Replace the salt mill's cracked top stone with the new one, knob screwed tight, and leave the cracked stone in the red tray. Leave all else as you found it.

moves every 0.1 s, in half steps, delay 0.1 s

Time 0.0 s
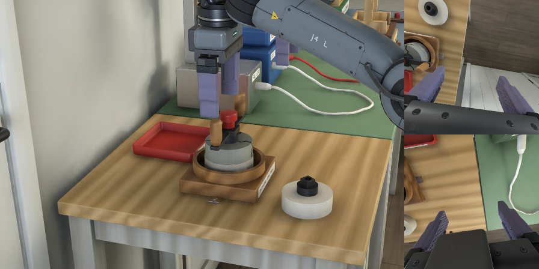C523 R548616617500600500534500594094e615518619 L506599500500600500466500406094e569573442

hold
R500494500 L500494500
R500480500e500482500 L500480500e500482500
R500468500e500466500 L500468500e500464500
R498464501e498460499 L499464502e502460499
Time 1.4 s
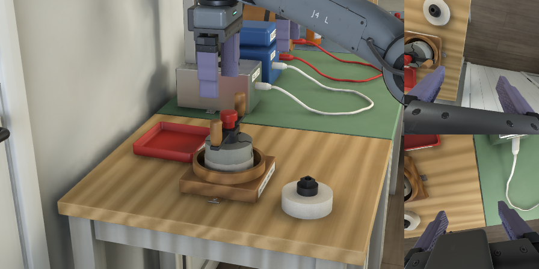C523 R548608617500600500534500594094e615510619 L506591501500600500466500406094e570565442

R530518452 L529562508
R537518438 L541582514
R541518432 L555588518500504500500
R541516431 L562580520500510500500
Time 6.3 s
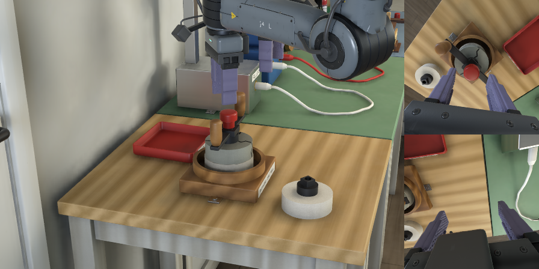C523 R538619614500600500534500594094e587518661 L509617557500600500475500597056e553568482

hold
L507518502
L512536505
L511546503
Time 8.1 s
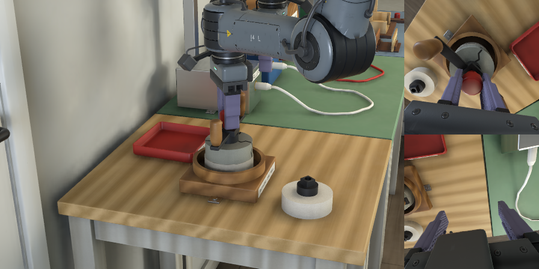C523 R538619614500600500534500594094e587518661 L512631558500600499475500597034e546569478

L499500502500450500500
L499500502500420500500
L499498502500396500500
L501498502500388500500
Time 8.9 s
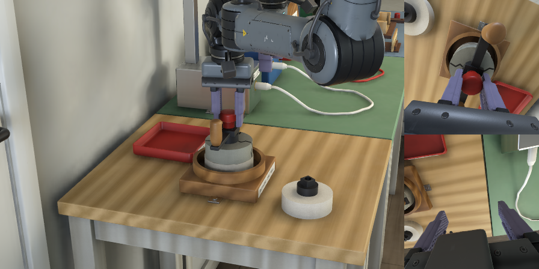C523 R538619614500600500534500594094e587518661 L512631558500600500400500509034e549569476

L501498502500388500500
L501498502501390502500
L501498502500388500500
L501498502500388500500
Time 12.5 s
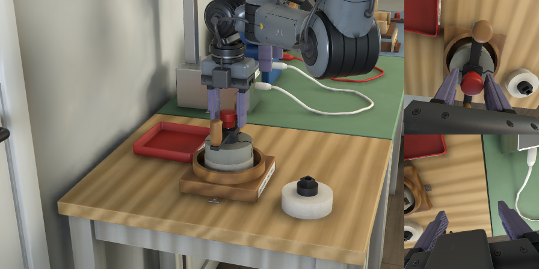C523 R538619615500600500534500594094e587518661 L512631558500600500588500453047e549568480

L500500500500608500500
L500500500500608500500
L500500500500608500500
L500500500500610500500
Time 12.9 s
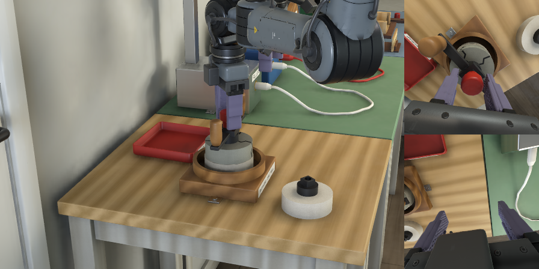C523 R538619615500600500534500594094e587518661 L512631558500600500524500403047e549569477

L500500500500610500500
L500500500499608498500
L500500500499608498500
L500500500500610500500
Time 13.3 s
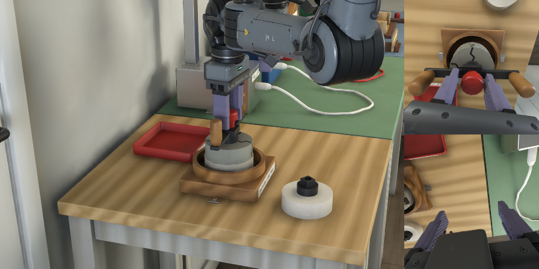C523 R538619615500600500534500594094e587518661 L512631558500600500443500418047e548569476

L500500500500610500500
L498500501500608500500
L499498502500608500500
L501500502500608500500
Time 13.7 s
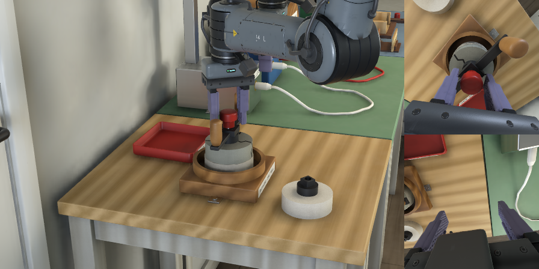C523 R538619615500600500534500594094e587518661 L511631558500600500401500489047e547569477

L502500499500610500500e483496519
L500500500500610500500
L498500501499608498500
L500500500498608499500
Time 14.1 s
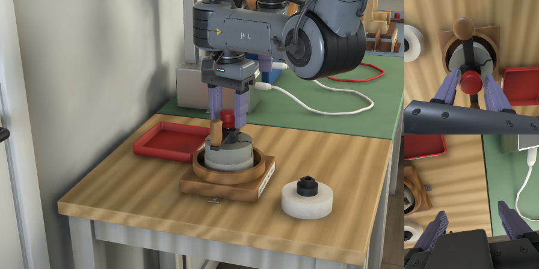C523 R538619615500600500534500594094e587518661 L511631558500600500426499567047e543568480

L502500499500610500500e479494514
L500500500500610500500e489498505
L499502498500608500500e497498503
L500500500500608500500e500500500
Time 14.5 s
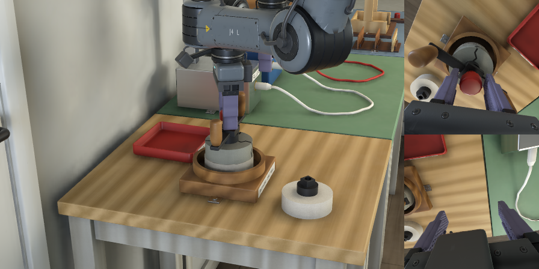C523 R538619615500600500534500594094e587518661 L512631558500600500501500600047e539567483

L500500500500608500500e500500500
L500500500500610500500e502500499
L500500500500610500500e500500500
L500500500500598500500e500500500
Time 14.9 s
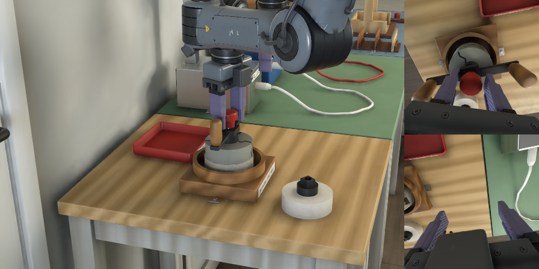C523 R538619615500600500534500594094e587518661 L511631558500600500575500566047e539567484

L500498500500574500500e500500500
L500500500500546500500e502500499
L500500500500520500500
hold
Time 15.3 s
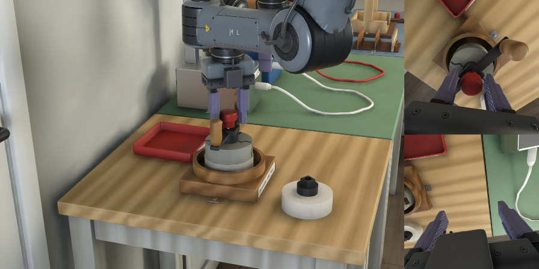C523 R538619615500600500534500594094e587518661 L512631558500600500597500523047e539567484

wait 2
L500500500500500500460
L500500500500500500460
L500500500500500500460
hold
L500500500500500500460
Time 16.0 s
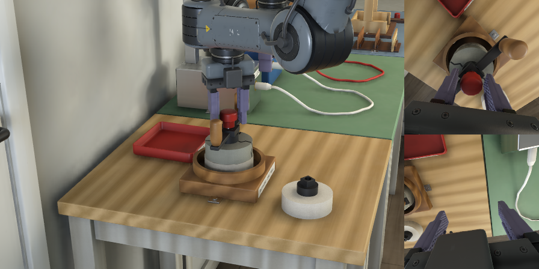C523 R538619615500600500534500594094e587518661 L512631558500600500598500522043e539567484

L500500500500500500490
L500500500500488500490
L500500500500464500490
L500500500500436500500
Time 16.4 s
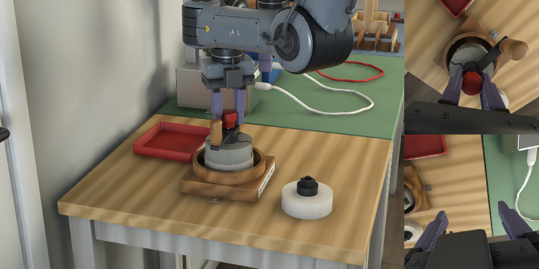C523 R538619615500600500534500594094e587518661 L511631558500600500597500526034e539567484

L500500500500410500500
L501500502500396500500
L501500502500392500500
L501500502500390500500
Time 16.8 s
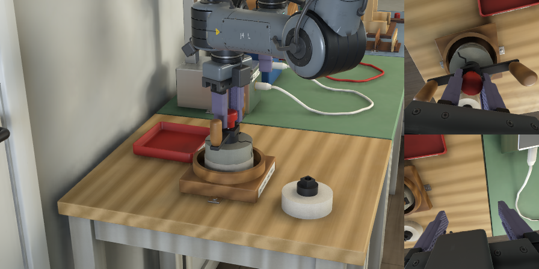C523 R538619614500600500534500594094e587518661 L511631558500600500563500578034e544568481

L501500502500390500500
L502500501500390500500
L501500502500390500500
L501500504500390500500
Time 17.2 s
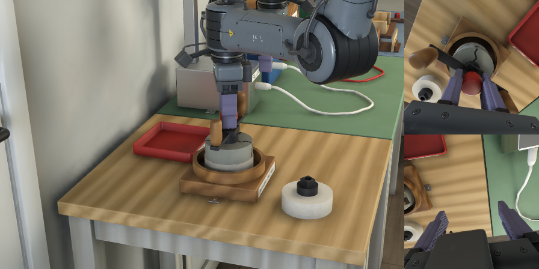C523 R538619614500600500534500594094e587518661 L511631558500600500483500599034e547569477

L501500504500390500500
L501500504500390500500
L501500504500390500500
L501500504500390500500
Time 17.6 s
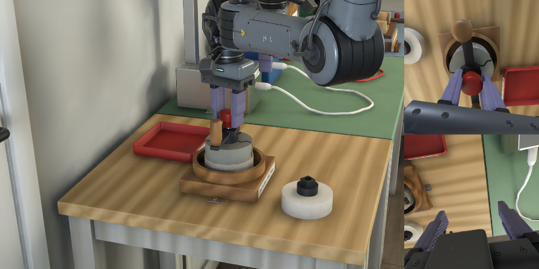C523 R538619614500600500534500594094e587518661 L511631558500600500415500553034e548569476

L501500504500390500500
L499500504500390500500
L499500504502390499500
L499500504502390499500
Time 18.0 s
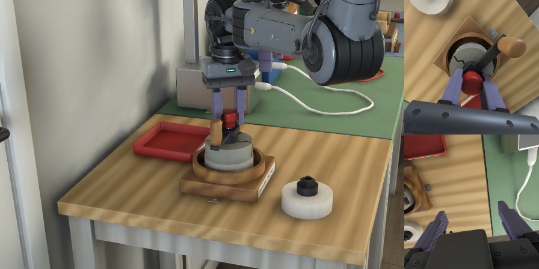C523 R538619614500600500534500594094e587518661 L512631558500600500404500471034e549569476

L499500504500390500500
L499500504500390500500e499496527
L499500504502390499500
L499500502500390500500
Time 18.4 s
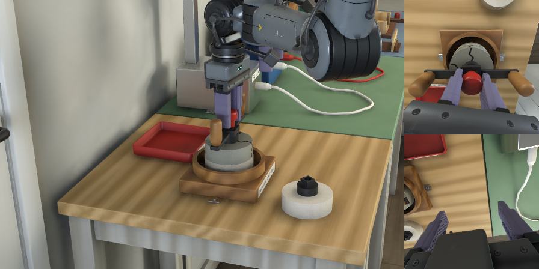C523 R538619614500600500534500594094e587518661 L512631558500600500458500409034e548569480

L499500502500390500500
L499500502500390500500
L499500502500390500500
L499500502500390500500e504496515
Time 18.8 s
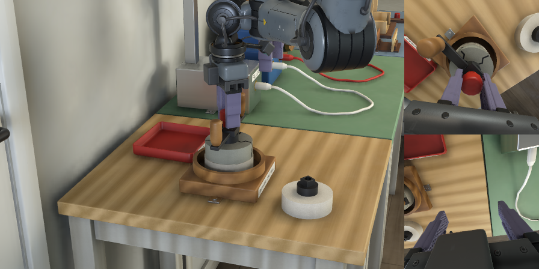C523 R538619615500600500534500594094e587518661 L512631558500600500541500409034e548567486

L498500501500390500500e502500499
L498500501500390500500e499500498
L498500501500390500500e498500501
L500500500500390500500e498500501
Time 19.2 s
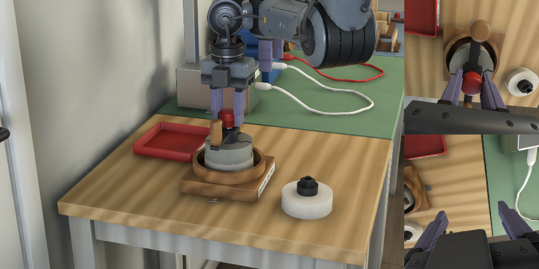C523 R538619615500600500534500594094e587518661 L512631558500600500595500470034e549567488

L500500500500390500500e500500500
L500500500500402500500e500498500
L500500500500426500500e498498501
L500500500500454500500
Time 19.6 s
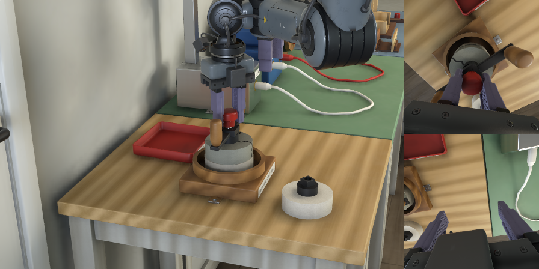C523 R538619615500600500534500594094e587518661 L511631558500600500587500548034e549567488

L501500502500480500500
hold
hold
L501500502500500500512
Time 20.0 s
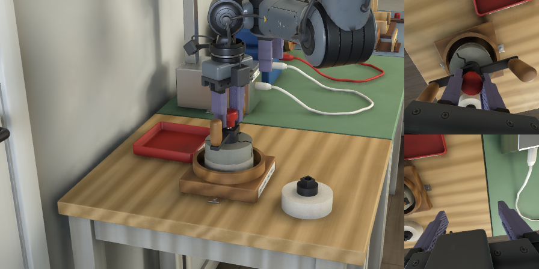C523 R538619615500600500534500594094e587518661 L511631558500600500575500566034e549567488

hold
hold
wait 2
L500500500
L499500498500504500500
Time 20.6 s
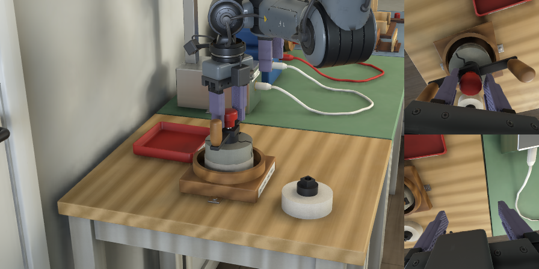C523 R538619615500600500534500594094e587518661 L512631558500600500575500566046e549567489

L499500498500524500500
L500500500500548500500
L500500500500576500500
L500500500500598500500
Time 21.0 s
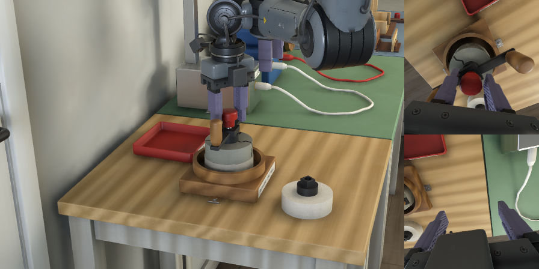C523 R538619615500600500534500594094e587518661 L511631558500600500590500544046e549567487

L502500499500608500500
L499500498500610500500
L499500498500608500500
L500500500502608499500
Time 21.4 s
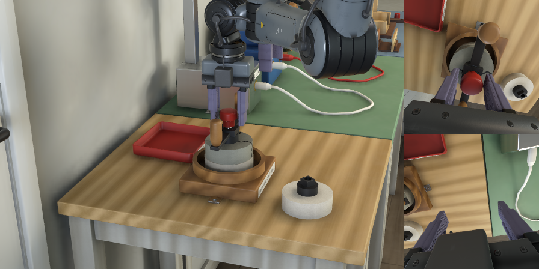C523 R538619615500600500534500594094e587518661 L511631558500600500593500463046e548568481

L501500502502608499500
L500500500500610500500
L500500500500610500500
L500500500500608500500
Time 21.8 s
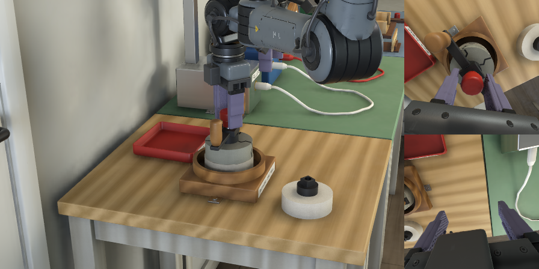C523 R538619615500600500534500594094e587518661 L511631558500600500533500406046e548569477

L500500500500608500500
L500500500500608500500
L500500500500608500500
L500500500499608498500
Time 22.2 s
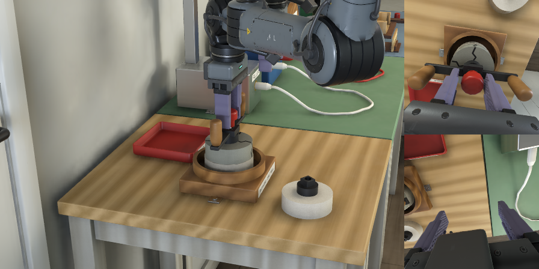C523 R538619615500600500534500594094e587518661 L512631558500600500452500412046e549569476

L500500500499610498500
L500500500500610500500
L500500500500608500500e487496514
L501500502500608500500
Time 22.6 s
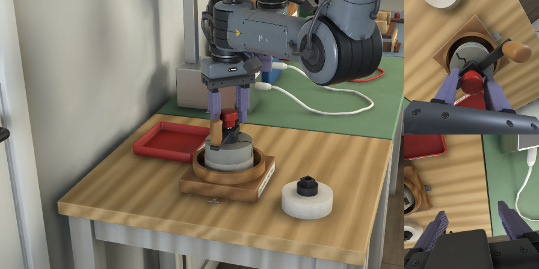C523 R538619615500600500534500594094e587518661 L512631558500600500402500478046e548569477

L499500502500610500500
L500500500500610500500
L500500500500608500500
L500500500499608498500
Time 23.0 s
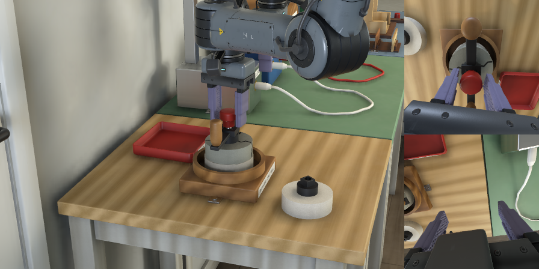C523 R538619615500600500534500594094e587518661 L511631558499600500419499559046e544568480

L500500500499610498500
L500500500500608500500e483496513
L500500500500608500500e497500503
L502502499500610500500e502500499
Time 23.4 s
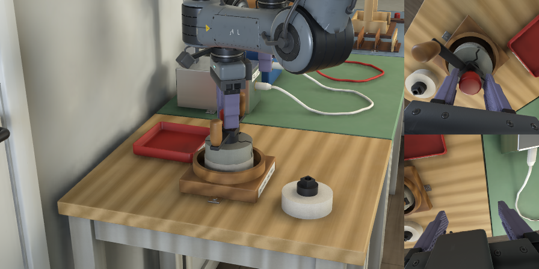C523 R538619615500600500534500594094e587518661 L511631558500600500490500600046e539567484

L502500499500610500500e498500501
L499500498500610500500e500500500
L500500500500608500500e500500500
L500500500500606500500e500500500
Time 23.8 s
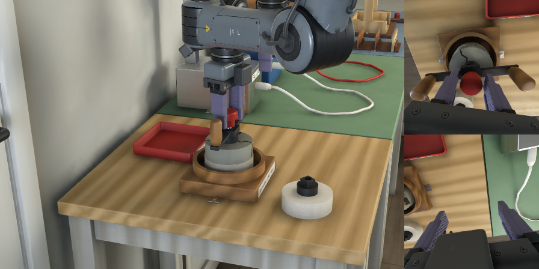C523 R538619615500600500534500594094e587518661 L511631558500600500568500573046e539567484

L500500500500586500500e500500500
L500500500500562500500e501500498
L500500500500534500500
hold
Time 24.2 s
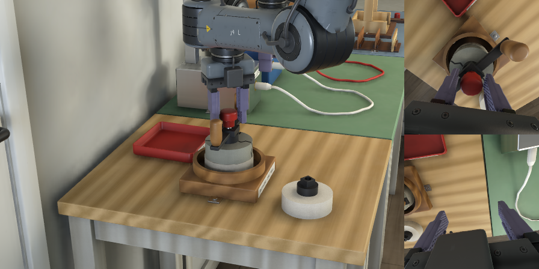C523 R538619615500600500534500594094e587518661 L512631558500600500597500524046e540567484

hold
L500500500500500500460
L500500500500500500460
L500500500500500500460
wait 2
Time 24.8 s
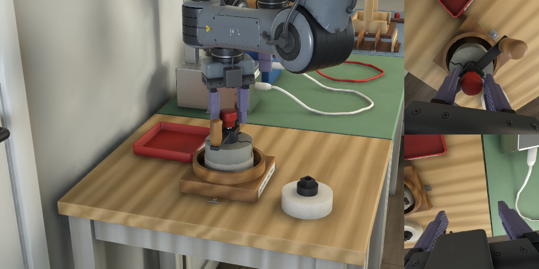C523 R538619615500600500534500594094e587518661 L512631558500600500598500522045e539567484

L500500500500498500490
L500500500500496500490
L501500502500476500490
L501500502500452500500
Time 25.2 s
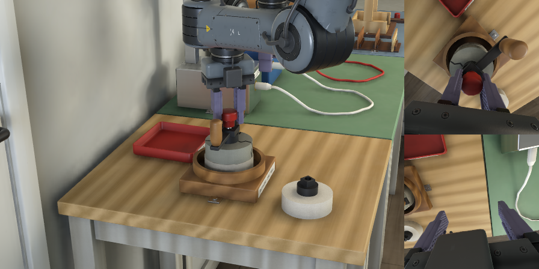C523 R538619615500600500534500594094e587518661 L511631558500600500597500523034e540567484

L501500502500424500500
L501500502500400500500
L501500502500390500500
L501500502500390500500
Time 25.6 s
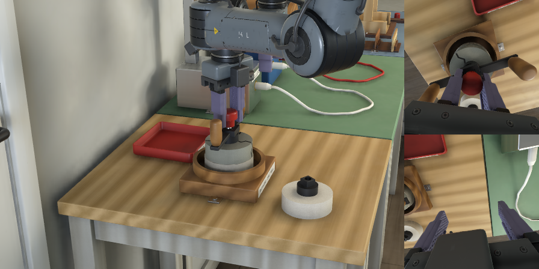C523 R538619614500600500534500594094e587518661 L511631558500600500570500571034e543568481

L501500502500390500500
L501500502500388500500
L501498502500388500500
L501498502500390500500
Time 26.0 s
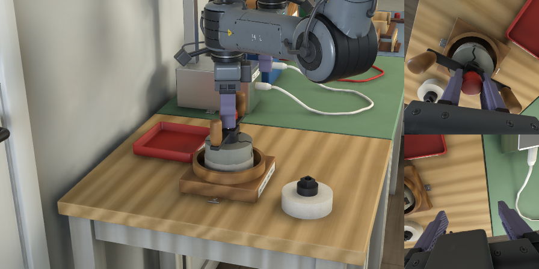C523 R538619614500600500534500594094e587518661 L511631558500600500494500600034e547569478

L501498504500390500500
L501498504500388500500
L501498504500388500500
L501498504500390500500
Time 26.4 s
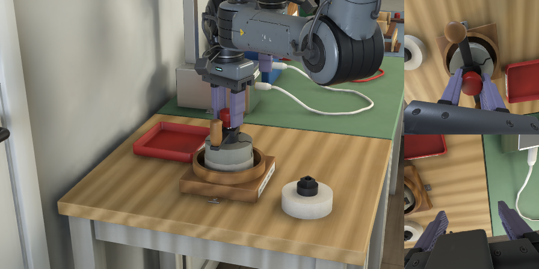C523 R538619614500600500534500594094e587518661 L511631558500600500421500561034e548569476

L501498504500390500500
L501498504500390500500
L499498504500390500500
L499498504500390500500
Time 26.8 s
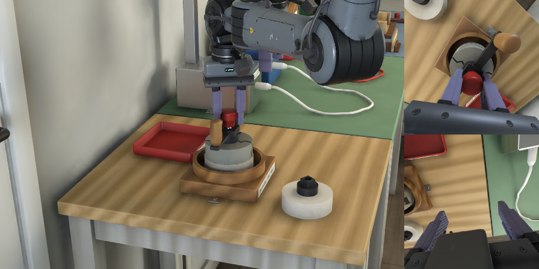C523 R538619614500600500534500594094e587518661 L512631558500600500402500481034e549569476

L499498504500388500500
L499498504500388500500
L499498504500390500500e499498525
L499498502500390500500
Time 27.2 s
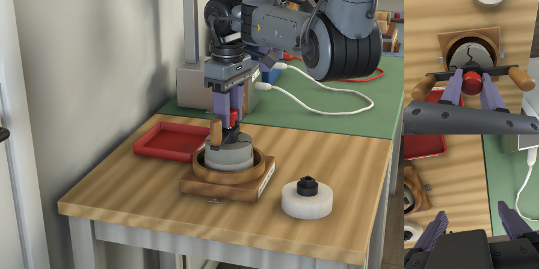C523 R538619614500600500534500594094e587518661 L512631558500600500449500414034e548569479

L499498502500390500500
L499498502500388500500
L499498502500388500500
L499498502500390500500e503494526
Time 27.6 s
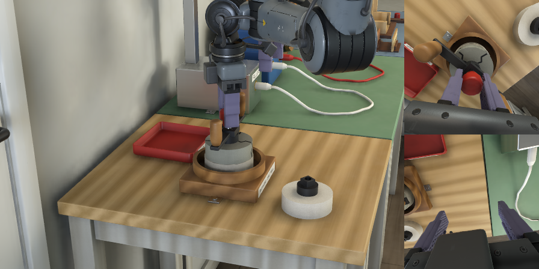C523 R538619615500600500534500594094e587518661 L512631558500600500531500405034e548568484

L499498502500390500500e501498510
L499498502500388500500e499500502
L498498501500390500500e498500501
L500498500500390500500e498500501
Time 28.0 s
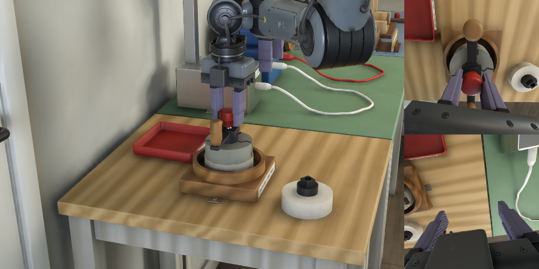C523 R538619614500600500534500594094e587518661 L512630558500600500592500461034e549567487

L500498500500390500500e498500499
L500498500500394500500e497500497
L501498502500414500500e498500499
L501498502500438500500e496500499
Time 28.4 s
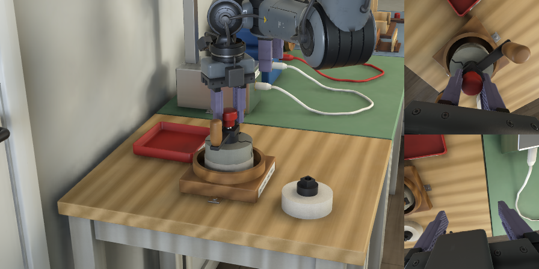C523 R538619615500600500534500594094e587518661 L511630558500600500591500542034e549567487

L501498502500466500500
hold
hold
L501498502500500500512
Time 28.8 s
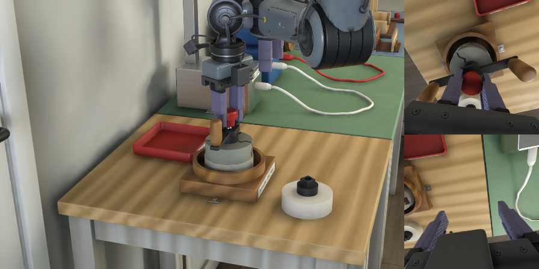C523 R538619614500600500534500594094e587518661 L511630558500600500575500566034e549567487

hold
hold
L500500500
L499502498500504500500
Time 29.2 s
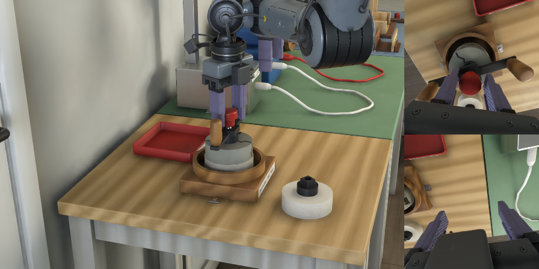C523 R538619615500600500534500594094e587518661 L512630559500600500575500566046e548567488

L499502498500524500500
L500500500500548500500
L500500500500578500500
L500500500500600500500
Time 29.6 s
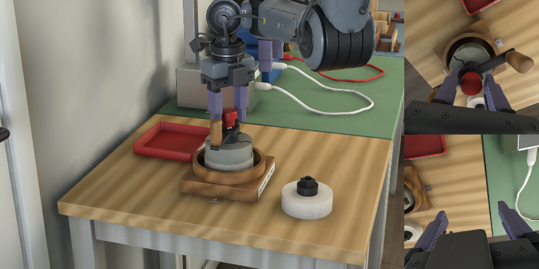C523 R538619615500600500534500594094e587518661 L511630558500600500590500544046e548567486

L499500498500608500500
L500500500500608500500
L500500500500608500500
L500500500500610500500
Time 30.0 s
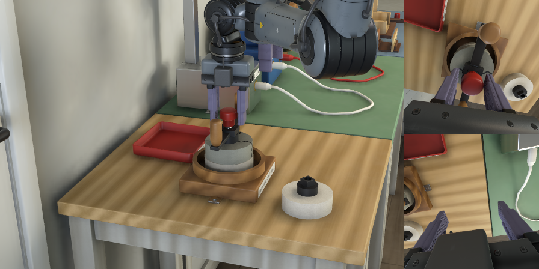C523 R538619615500600500534500594094e587518661 L511630558500600500593500463046e548568480

L500500500502608499500
L500500500502608499500
L502500499500608500500
L500500500500610500500
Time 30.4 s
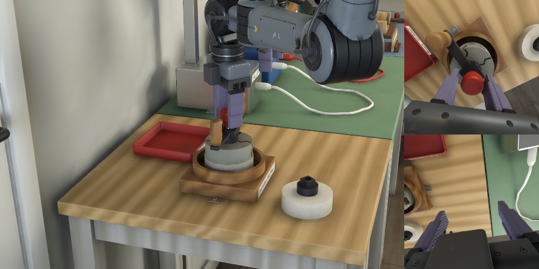C523 R538619615500600500534500594094e587518661 L512630558500600500534500406046e549569477

L500500500500610500500
L500500500500608500500
L500500500500608500500
L500500500500608500500
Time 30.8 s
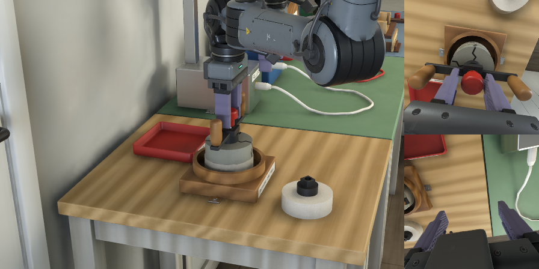C523 R538619615500600500534500594094e587518661 L511630558500600500452500412046e549569476

L500500500500608500500
L500500500500610500500
L500500500498610501500
L501498502498608501500
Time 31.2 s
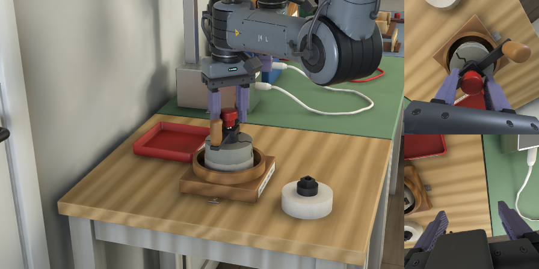C523 R538619615500600500534500594094e587518661 L512630558500600500402500478046e548569476

L499498502499608498500e485494523
L500500500499608498500
L500500500500608500500
L502500499500610500500
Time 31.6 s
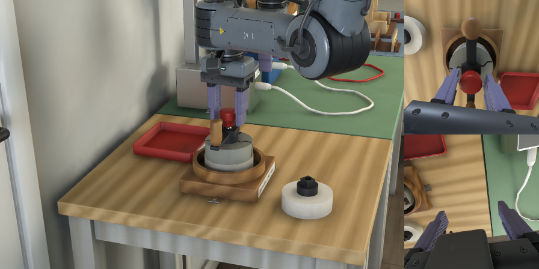C523 R538619615500600500534500594094e587518661 L511630558500600500419500558046e545568480

L500500500500610500500
L500500500500608500500e483496515
L500500500500608500500e498500507
L502502499499608498500e503500503
